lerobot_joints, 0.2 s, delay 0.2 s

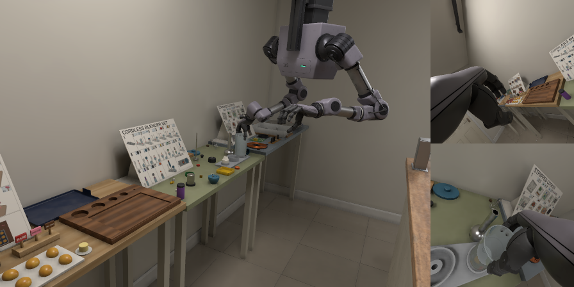R joints -48 1 118 -36 -79 109, 98 -382 921, -1 0 -100, -13 -99 0, 73, tips 16 3 125, 25 92 126, 5 91 125, -12 43 56, -28 40 51. L joints -40 17 139 0 -19 5, 370 281 1145, 67 -2 -74, -72 22 -66, 40, tips 15 -19 124, 23 -74 125, 5 -75 125, -13 -75 122, -34 -75 109. Torso joints 648. Base. Camera 1277 1230 1393, -50 -83 -26, -86 51 6
{"right_j1.pos": -47.9, "right_j2.pos": 1.2, "right_j3.pos": 117.6, "right_j4.pos": -36.3, "right_j5.pos": -78.8, "right_j6.pos": 108.6, "right_grip.pos": 76, "right_thumb_x.pos": 16.2, "right_thumb_y.pos": 3.4, "right_thumb_z.pos": 125.0, "right_index_x.pos": 24.6, "right_index_y.pos": 91.8, "right_index_z.pos": 125.6, "right_middle_x.pos": 5.0, "right_middle_y.pos": 90.5, "right_middle_z.pos": 125.1, "right_ring_x.pos": -11.7, "right_ring_y.pos": 42.6, "right_ring_z.pos": 55.7, "right_little_x.pos": -27.8, "right_little_y.pos": 40.4, "right_little_z.pos": 50.6, "left_j1.pos": -40.1, "left_j2.pos": 17.2, "left_j3.pos": 138.8, "left_j4.pos": 0.1, "left_j5.pos": -19.2, "left_j6.pos": 5.4, "left_grip.pos": 42, "left_thumb_x.pos": 15.1, "left_thumb_y.pos": -19.0, "left_thumb_z.pos": 124.1, "left_index_x.pos": 22.9, "left_index_y.pos": -74.3, "left_index_z.pos": 125.4, "left_middle_x.pos": 5.0, "left_middle_y.pos": -74.6, "left_middle_z.pos": 125.3, "left_ring_x.pos": -13.2, "left_ring_y.pos": -74.7, "left_ring_z.pos": 121.8, "left_little_x.pos": -33.9, "left_little_y.pos": -75.0, "left_little_z.pos": 109.5, "t1.pos": 647.8, "forward.pos": 0.0, "left.pos": 0.0, "turn_left.pos": 0.0}

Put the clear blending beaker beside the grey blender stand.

{"right_j1.pos": -47.7, "right_j2.pos": 1.2, "right_j3.pos": 116.7, "right_j4.pos": -36.4, "right_j5.pos": -78.3, "right_j6.pos": 109.0, "right_grip.pos": 60, "right_thumb_x.pos": 19.1, "right_thumb_y.pos": 46.7, "right_thumb_z.pos": 117.9, "right_index_x.pos": 22.6, "right_index_y.pos": 68.2, "right_index_z.pos": 124.7, "right_middle_x.pos": 5.0, "right_middle_y.pos": 68.9, "right_middle_z.pos": 121.4, "right_ring_x.pos": -11.6, "right_ring_y.pos": 42.6, "right_ring_z.pos": 55.7, "right_little_x.pos": -27.6, "right_little_y.pos": 40.4, "right_little_z.pos": 50.5, "left_j1.pos": -40.1, "left_j2.pos": 17.2, "left_j3.pos": 138.8, "left_j4.pos": 0.2, "left_j5.pos": -19.2, "left_j6.pos": 5.3, "left_grip.pos": 42, "left_thumb_x.pos": 15.2, "left_thumb_y.pos": -18.9, "left_thumb_z.pos": 124.1, "left_index_x.pos": 22.7, "left_index_y.pos": -73.8, "left_index_z.pos": 125.3, "left_middle_x.pos": 5.0, "left_middle_y.pos": -74.0, "left_middle_z.pos": 125.3, "left_ring_x.pos": -13.6, "left_ring_y.pos": -75.1, "left_ring_z.pos": 121.7, "left_little_x.pos": -34.0, "left_little_y.pos": -75.2, "left_little_z.pos": 109.5, "t1.pos": 647.8, "forward.pos": 0.0, "left.pos": 0.0, "turn_left.pos": 0.0}
